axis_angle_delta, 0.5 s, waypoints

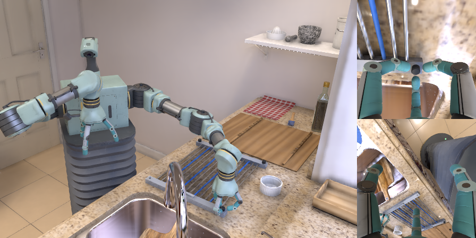R 341 -61 488, -1 0 -100, -82 58 0, 142, tips 0 -82 147, 71 41 147, -71 41 147. L 652 344 275, 0 0 -100, 42 91 0, 28, tips 0 22 132, 21 -10 132, -17 -12 132. Base. Camera 1530 -233 1128, -83 36 -42, 39 92 2

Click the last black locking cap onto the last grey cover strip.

right position: 0.0 0.0 0.0; index: 0.0 0.0 0.0; middle: 0.0 0.0 0.0
left position: -1.1 0.7 3.2; gripper: 3.0; thumb: 0.0 0.1 0.0; index: -0.1 -0.1 0.1; middle: -0.1 -0.1 0.0
base: 0.0 0.0 0.0
